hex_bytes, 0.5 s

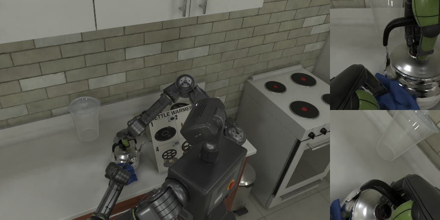R -153 1093 1028, 4 100 -3, -66 5 75, 32, tips 15 23 125, 21 71 126, 4 70 125, -13 71 122, -28 73 109. L -161 1170 942, 29 85 44, 83 0 -55, 4, tips 10 -34 125, 23 -50 125, 3 -57 127, -13 -48 122, -28 -48 109. Base. Camera 1206, 3 63 78, 100 -5 0

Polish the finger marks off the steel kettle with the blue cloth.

801804894800800800A5680080080080781180380081C80A80080080080080080080E7E88157F1809813FFF7FA7F77F98047FD8047FC8037FE800800800800800800800800800
